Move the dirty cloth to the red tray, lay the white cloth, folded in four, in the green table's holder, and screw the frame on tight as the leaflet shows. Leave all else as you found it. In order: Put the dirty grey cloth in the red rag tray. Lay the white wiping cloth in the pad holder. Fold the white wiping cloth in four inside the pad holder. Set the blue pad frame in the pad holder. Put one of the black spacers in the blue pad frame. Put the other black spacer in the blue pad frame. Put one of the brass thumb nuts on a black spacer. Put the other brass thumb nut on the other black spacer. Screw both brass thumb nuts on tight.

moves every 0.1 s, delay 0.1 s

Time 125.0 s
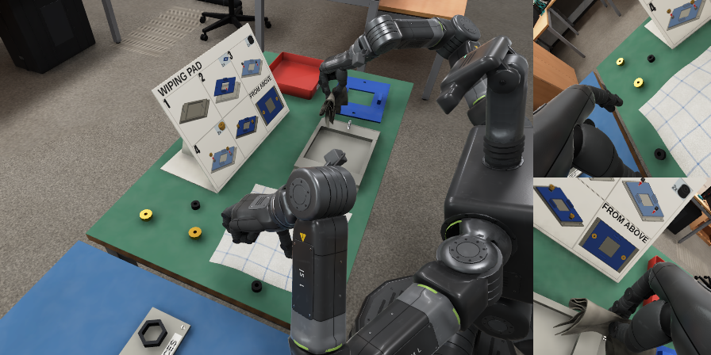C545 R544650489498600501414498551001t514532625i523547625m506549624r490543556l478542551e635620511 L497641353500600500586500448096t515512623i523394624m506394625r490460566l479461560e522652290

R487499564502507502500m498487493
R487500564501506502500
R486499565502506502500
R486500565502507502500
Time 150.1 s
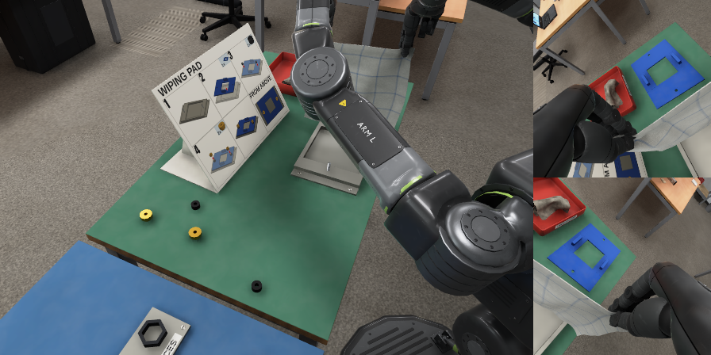C545 R584606466497599490525511596000t516542626i524550626m506551626r490543556l478542551e655580445 L536606482497599490465490407000t515459625i524451625m504451627r490457556l478458551e524586394

B513505468
R501498498 B509504477
B504502488
hold
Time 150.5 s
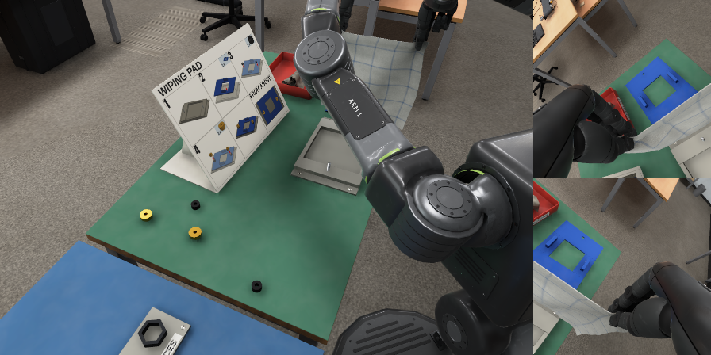C545 R594606474496599490535511593000t516542626i524550626m506550626r490543556l478542551e662579445 L547606494496599490455490411000t515459625i524451625m504451627r490457556l478458551e526586408

hold
hold
hold
hold
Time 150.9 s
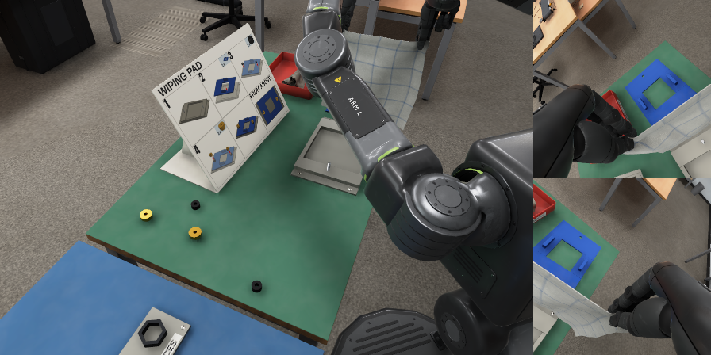C545 R595605473496599491536510593000t516542626i524550626m506550626r490543556l478542551e662579445 L548605494496599491454490412000t515459625i524451625m504451627r490457556l478458551e527586409

L500499499
hold
hold
hold
